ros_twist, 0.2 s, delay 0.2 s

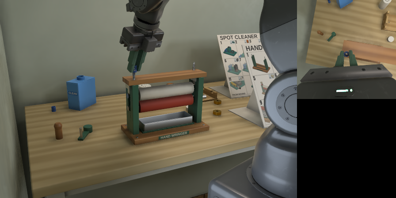R 515 55 1051, 41 -1 -91, -1 -100 0, 15. Base. Camera -160 549 1230, 74 -60 -32, -63 -78 0

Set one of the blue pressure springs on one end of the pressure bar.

twist: {linear: {x: 0.000, y: 0.001, z: -0.071}, angular: {x: 0.00, y: 0.00, z: 0.00}}
gripper: {position: 0.000}
cmd_vel: {linear: {x: 0.000, y: 0.000}, angular: {z: 0.00}}
